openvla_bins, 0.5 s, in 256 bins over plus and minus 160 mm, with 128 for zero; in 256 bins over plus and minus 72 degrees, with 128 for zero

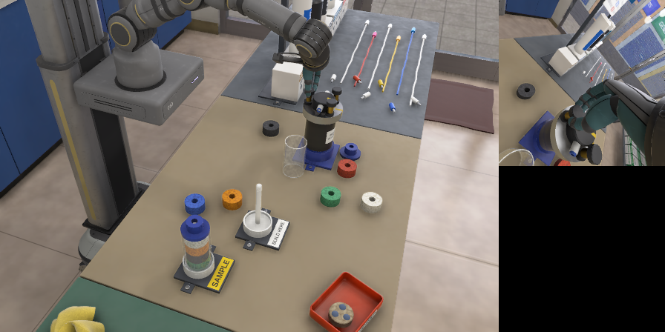R 154 -195 1176, -1 75 66, 33 -62 71, 20, tips 13 21 104, 18 55 106, 4 52 106. Base. Camera 830, 1 -75 -66

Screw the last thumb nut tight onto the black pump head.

128 128 129 127 203 195 9 129 138 125 128 123 126 128 125 128 128 128 128
